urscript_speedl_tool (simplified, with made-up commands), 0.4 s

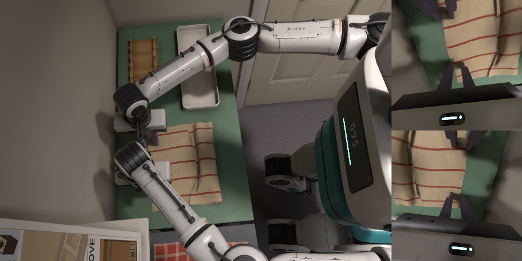R -163 878 333, 1 100 0, -100 1 -6, 22. L -146 877 196, 1 100 0, 100 -1 6, 24. Base. Camera 1674, -3 92 38, 100 3 0

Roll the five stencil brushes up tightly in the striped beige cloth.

right: speedl(in_tool([0.000, 0.000, 0.000, 0.00, 0.00, 0.00]), a=5)
right: rq_move(206)
left: speedl(in_tool([0.000, 0.000, 0.000, 0.00, 0.00, 0.00]), a=5)
left: rq_move(207)
set_base([0.000, 0.000, 0.000])
